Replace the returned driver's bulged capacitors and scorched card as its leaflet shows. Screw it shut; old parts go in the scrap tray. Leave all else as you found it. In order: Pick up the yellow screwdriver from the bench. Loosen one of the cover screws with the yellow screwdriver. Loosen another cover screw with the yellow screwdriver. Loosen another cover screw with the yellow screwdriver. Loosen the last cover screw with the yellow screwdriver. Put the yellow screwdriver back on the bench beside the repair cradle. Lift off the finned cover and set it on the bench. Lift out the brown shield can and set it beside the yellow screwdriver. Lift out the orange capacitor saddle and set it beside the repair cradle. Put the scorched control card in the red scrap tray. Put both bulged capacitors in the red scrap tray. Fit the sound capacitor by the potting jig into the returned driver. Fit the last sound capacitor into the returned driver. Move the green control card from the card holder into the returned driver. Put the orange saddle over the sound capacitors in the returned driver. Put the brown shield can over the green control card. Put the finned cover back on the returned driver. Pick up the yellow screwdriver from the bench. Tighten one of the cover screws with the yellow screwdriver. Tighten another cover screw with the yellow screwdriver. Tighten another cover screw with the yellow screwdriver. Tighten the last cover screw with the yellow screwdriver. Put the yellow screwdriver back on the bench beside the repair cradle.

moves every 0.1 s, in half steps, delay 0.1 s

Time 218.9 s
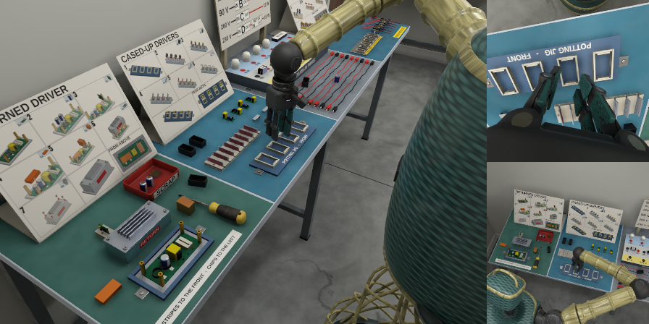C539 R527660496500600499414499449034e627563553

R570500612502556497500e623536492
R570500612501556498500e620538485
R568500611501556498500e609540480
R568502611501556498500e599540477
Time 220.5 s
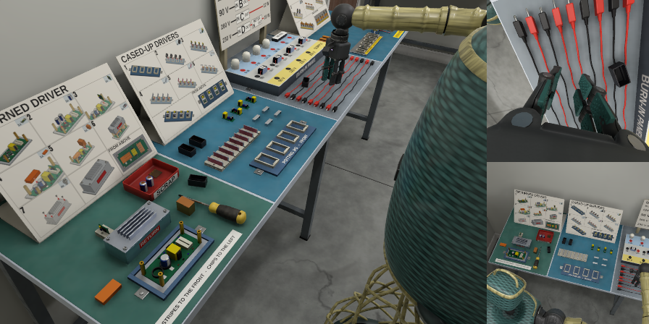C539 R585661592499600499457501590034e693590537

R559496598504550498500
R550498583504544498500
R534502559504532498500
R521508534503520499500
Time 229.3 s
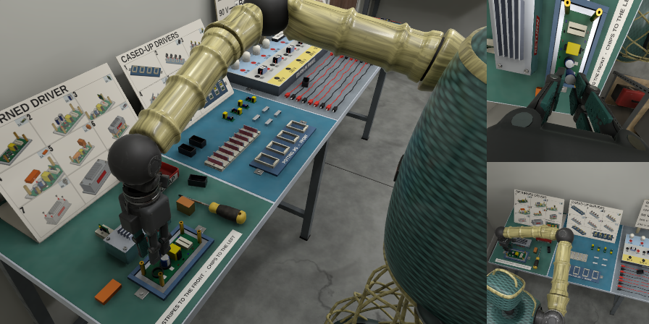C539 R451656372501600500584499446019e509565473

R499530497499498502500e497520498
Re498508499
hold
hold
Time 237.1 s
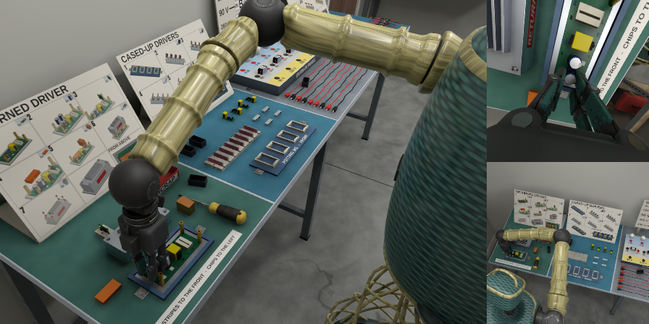C539 R451667372500600500586500450019e507570471

R501492503
R503494502
R504498500
R503504499
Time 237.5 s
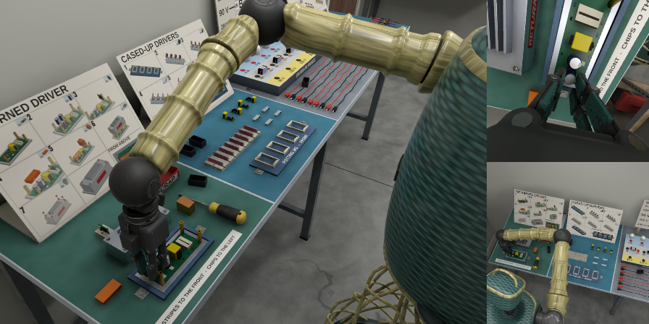C539 R451666372500600500586500450019e508569471

R503508499
R502510501
R503510502
R503512502
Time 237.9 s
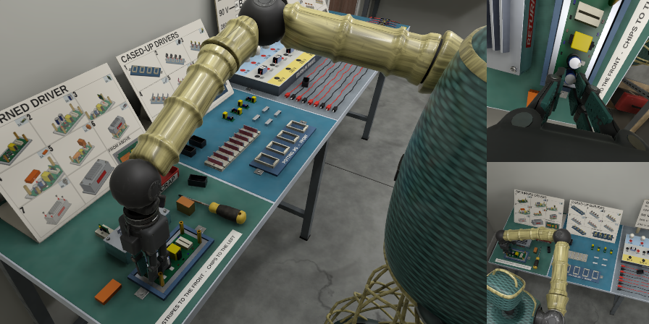C539 R451667372500600500586500450019e507569471

hold
hold
hold
R500500500500500500500
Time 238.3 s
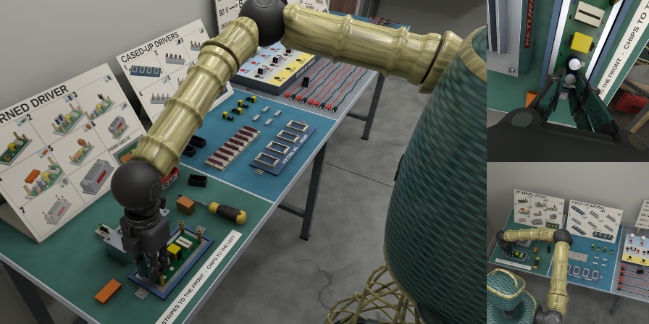C539 R451668372500600500586500450019e507569471

hold
hold
hold
R500500500500500500510
R500500500500500500505
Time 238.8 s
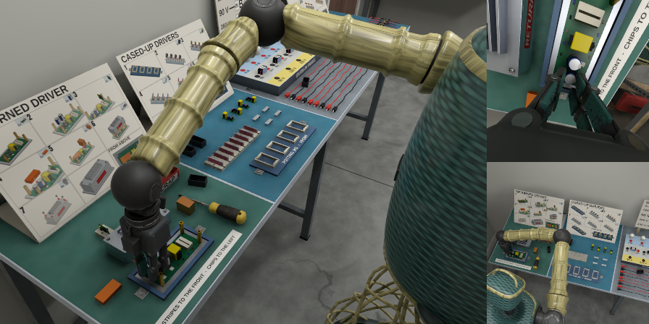C539 R451668372500600499586500450019e507569471

hold
hold
hold
hold
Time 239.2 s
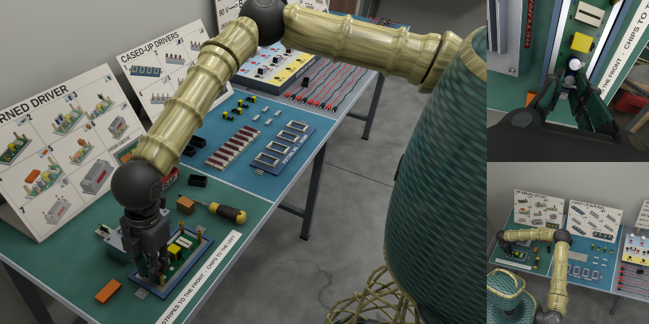C539 R451668372500600499586500450022e507569471

R500466500
R498434503501506498500e507462504
R479430518500528500500e510462511
R459456536500552500500e509476512
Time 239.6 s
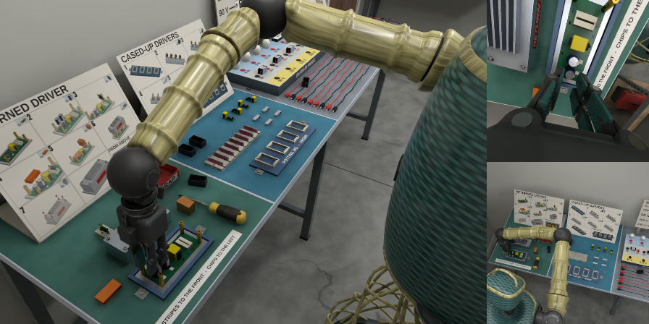C539 R450659372500600500584500446024e508565471

R444478548501566498500e507488511
R439492552501574498500e503498507
R439500552500576500500e502498504
R438500554500576500500e500498500
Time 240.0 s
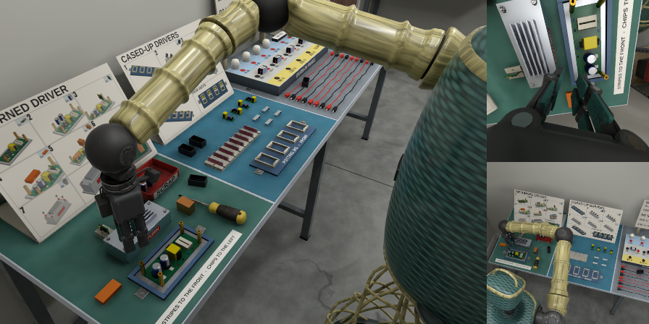C539 R439655382501600500548499412025e510562474

R439500552502574501500e498500496
R439500552502576501500e498502496
R442502551500574500500e495502492
R443502550500572500500e497504493
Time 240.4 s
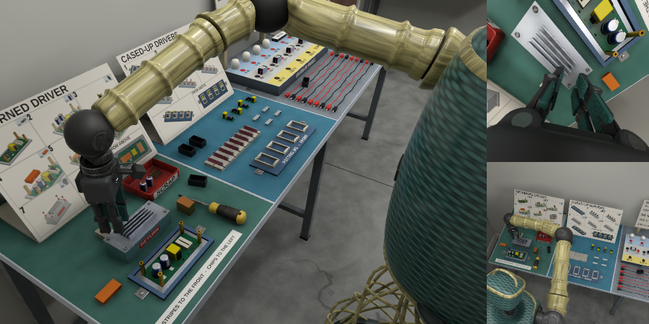C539 R425655394500600500493500400025e509562473

R449506544502564501500e495506490
R459516536502550501500e495510490
R476530520500530500500e494518491
R490536508500512500500e496520495
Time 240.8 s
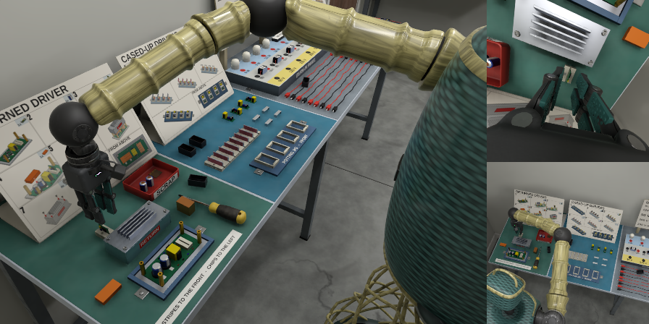C539 R415658403501600500452500412025e508564471

R499526502e498514499
R500510500
hold
hold
R502518497500500500497
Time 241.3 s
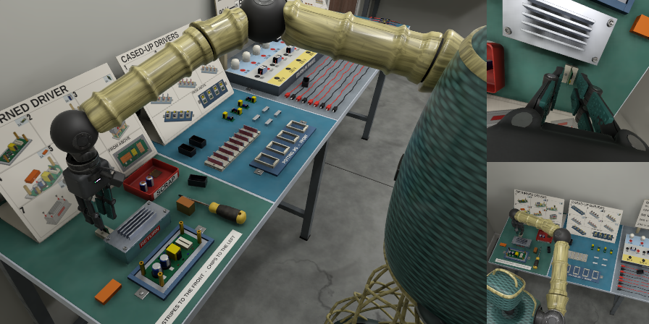C539 R415662403501600500450500413025e508567470

R503534495
R502538497
R500528500e498518499
R501516498e501516503
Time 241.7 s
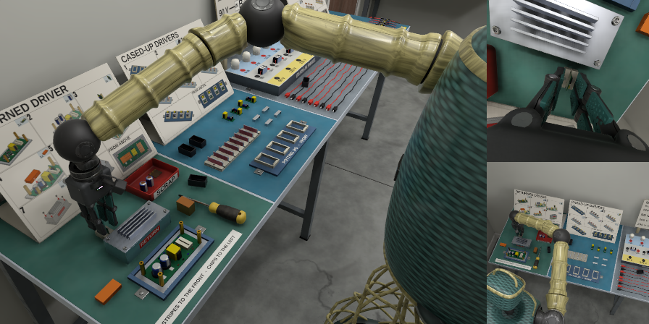C539 R415668402501600500450500414022e507570469

hold
hold
hold
R500500500502500501478
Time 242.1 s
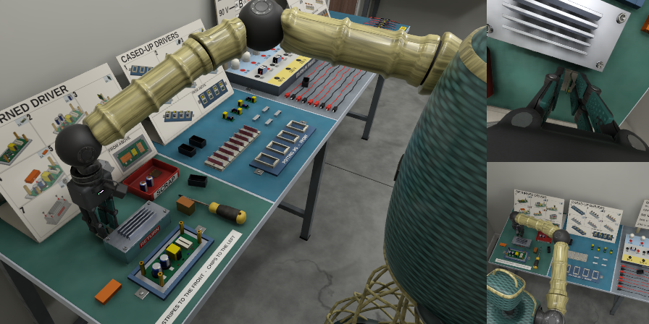C539 R415670402501600500450500413022e507572470

hold
hold
hold
hold
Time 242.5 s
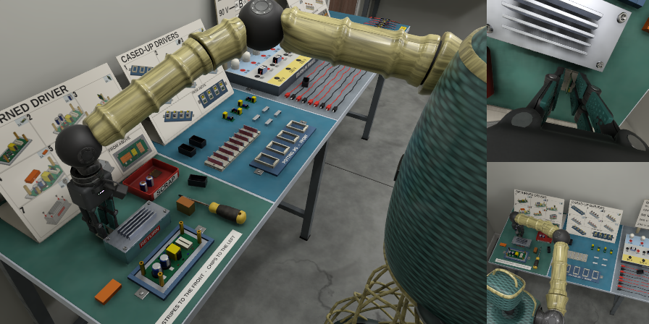C539 R415670402500600500450500414022e507572469

hold
hold
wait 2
R501500503500500500500
hold
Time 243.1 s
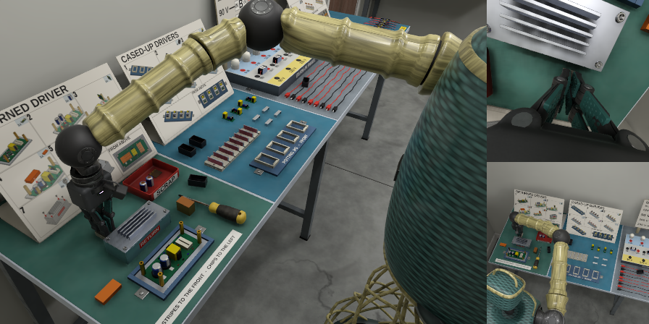C539 R415670402500600500450500414004e507572469

hold
R503464502
R511430502
R537416497e519438526
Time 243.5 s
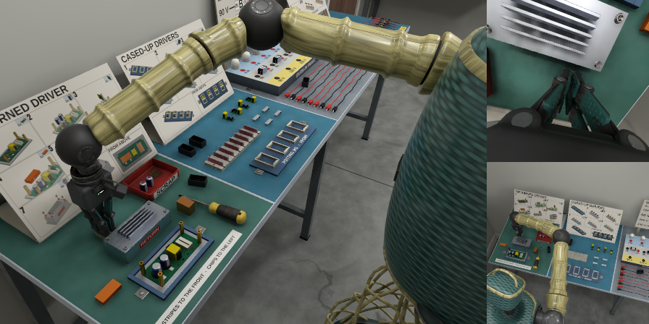C539 R415668402500600500450500414004e507570470

R568430488e525444539
R589460485e531450548
R605484483e531456545
R610498482e530464542
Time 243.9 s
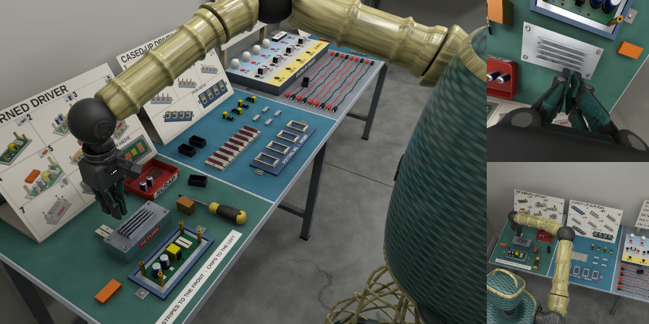C539 R428654400499600500450500414004e513557478

R610500482e529466537
R613502481e527470533
R605504483e522474525
R581524487e510492514
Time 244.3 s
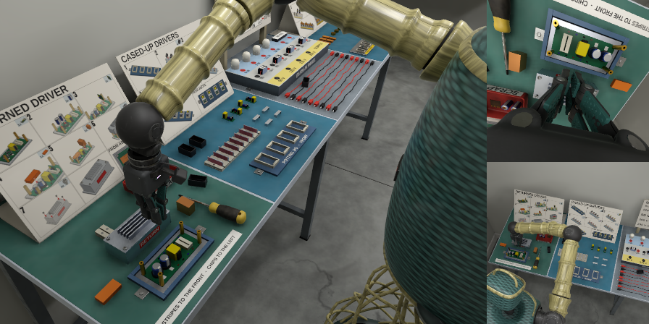C539 R451653397499600500450500414004e519549486

R553544491e500510504
R526552495e493524500
R508544498e490524496
R503526499e494516499
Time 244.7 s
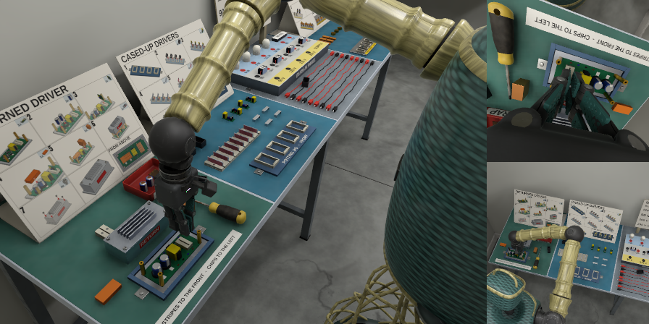C539 R464661395500600500450500414004e520549487

hold
hold
hold
R499502497
R499506494
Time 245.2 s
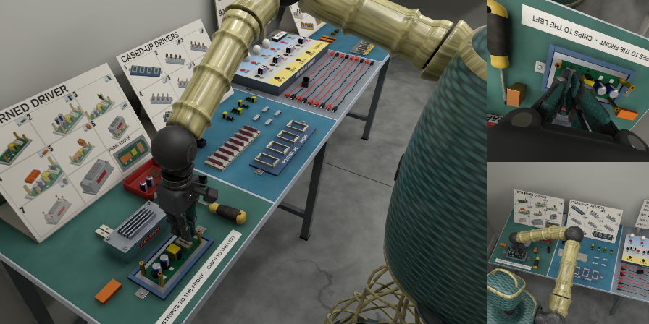C539 R464664395500600500450500414004e519551487

R499508494
R499510497
R500510500
R500510500
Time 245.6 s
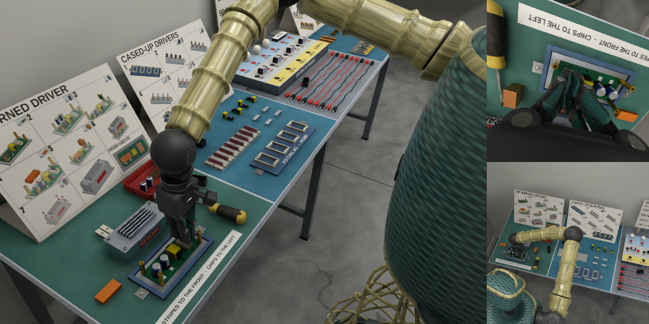C539 R464666394500600500450500414004e518552486

R500510500
R500510500
R501512498
R501512498
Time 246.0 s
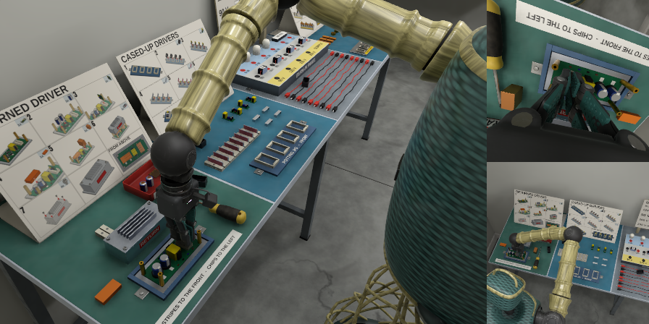C539 R464668394500600500450500414004e518553486

R501508498
hold
hold
R500500500
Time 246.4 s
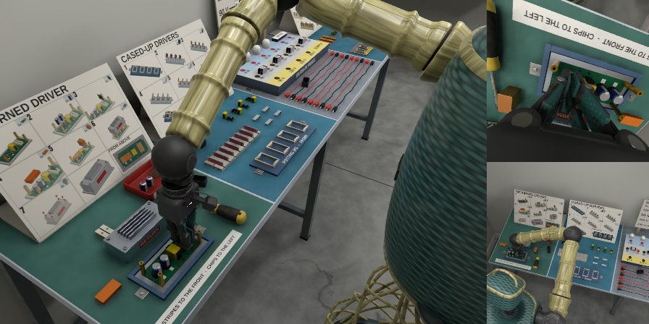C539 R464669394500600500450500414004e517553485

hold
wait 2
R500500500500500500510
hold
hold
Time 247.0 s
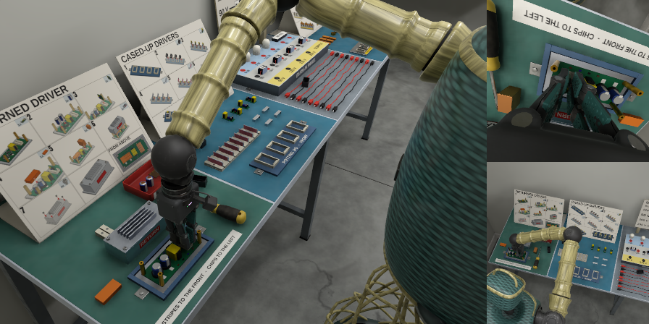C539 R464669394500600500450500414016e517554485

hold
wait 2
R499466497500498500524
R495436492500492500500e511466502
R474440477500468500500e497486489
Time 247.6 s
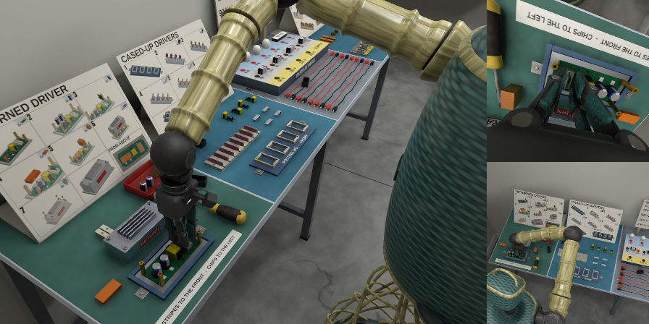C539 R463665394500600500451500413022e518552486

R454470460500440500500e478516467
R442492450500426500500e467532454
R440500449500424500500e467538454
R442498450499424502500e468536449
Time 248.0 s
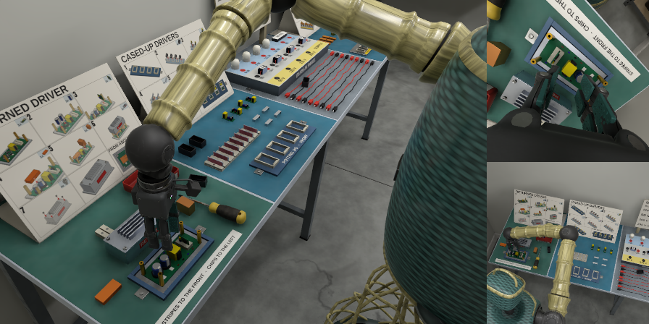C539 R454659385501600500492500400040e515553480

R442500450499424502500e469538448
R440502449501424503500e472538447
R440502449501426503500e472536443
R442500450501426503500e475534442
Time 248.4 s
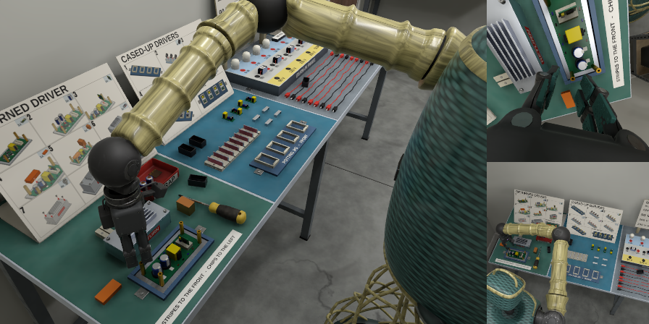C539 R441659374501600500547500412040e508561469

R444502451499428502500e478536444
R453520459499440502500e481538448
R464538471499456502500e484540457
R482544484501476503500e491532476
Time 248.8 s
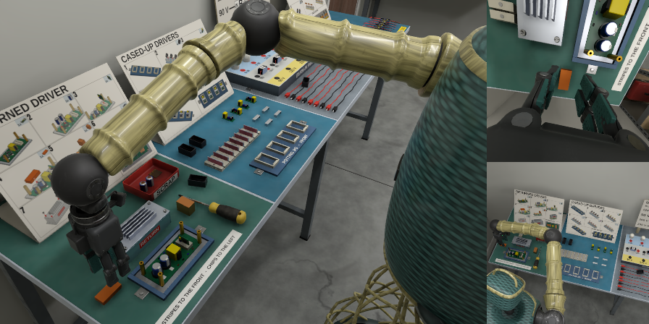C539 R430661365501600500582499443040e503569457

R496542495501492503500e495528490
R500526500e498518499
Re498508499
R500500500
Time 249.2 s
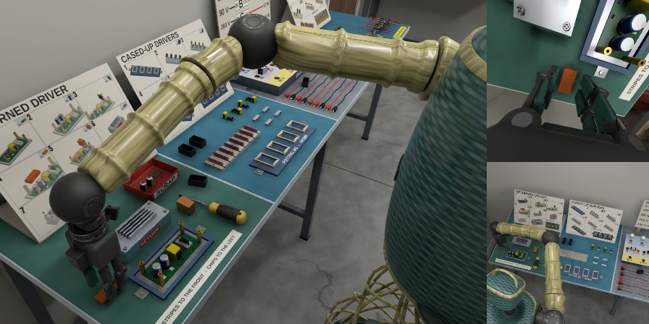C539 R429668363500600500586500449040e502576453

hold
R502502501
R500514500
R501526498
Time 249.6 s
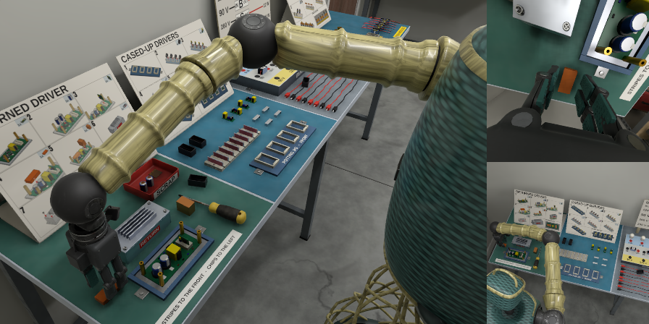C539 R429669363500600500586500449040e502575453

R501528498
R502522501
R502514501
hold
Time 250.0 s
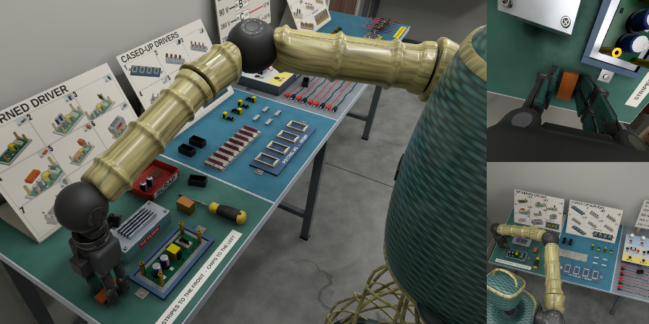C539 R429674363500600500586500449040e501578452

hold
hold
R500500500500500500479
hold
hold
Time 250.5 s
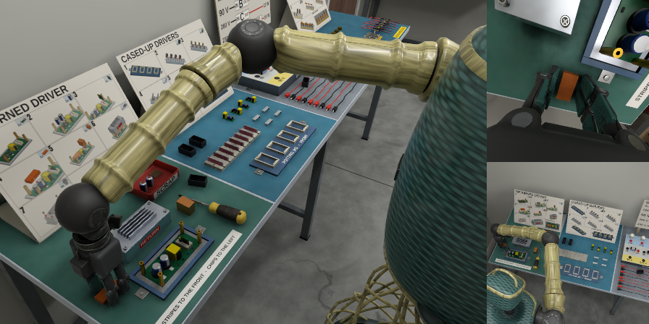C539 R429674363500600500586500449035e501578452

hold
hold
R500498500500500500493
hold
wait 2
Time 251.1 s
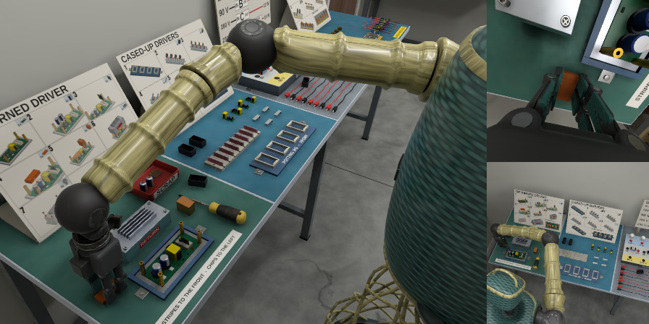C539 R429674363500600500586500449025e501578452

R502468501
R508436503e507466519
R532422517
R558436531
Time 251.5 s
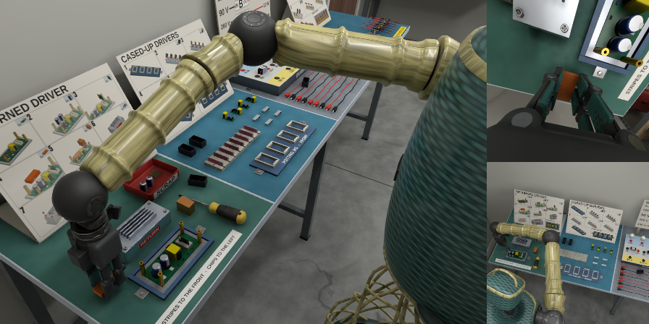C539 R430666364499600500586500449025e502574454

R576460545e528456576
R584486547e530472577
R579498544e529476567
R567502537e524484553
